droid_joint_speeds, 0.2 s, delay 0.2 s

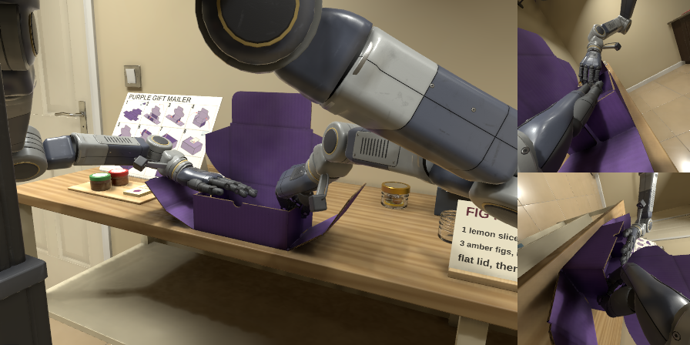R joints 64 60 -105 105 66 -35 -62, 482 -108 53, 60 2 -80, -2 100 1, 0, tips 16 43 122, 21 55 125, 4 55 124, -13 53 122, -28 54 109. L joints 50 46 -80 68 113 -74 -83, 452 87 17, -13 -47 -87, -8 88 -46, 29, tips 53 -105 74, 27 -143 96, 4 -153 102, -17 -145 97, -39 -120 89. Torso joints 634. Base. Camera -258 -387 329, 86 45 -23, 46 -89 2

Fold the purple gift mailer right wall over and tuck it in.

[-0.01, 0.00, 0.01, -0.02, 0.02, 0.00, -0.01, 1.00, 0.000, 0.000, 0.000, 0.000, -0.006, -0.005, 0.000, 0.000, 0.000, 0.000, 0.000, 0.000, 0.000, 0.000, 0.000, -0.04, -0.05, 0.01, -0.11, 0.02, -0.03, -0.06, 0.69, -0.008, -0.005, 0.000, 0.000, 0.000, 0.000, 0.000, 0.000, 0.000, 0.000, 0.000, 0.000, -0.002, -0.005, -0.008, -0.001, 0.000, 0.000, 0.00]
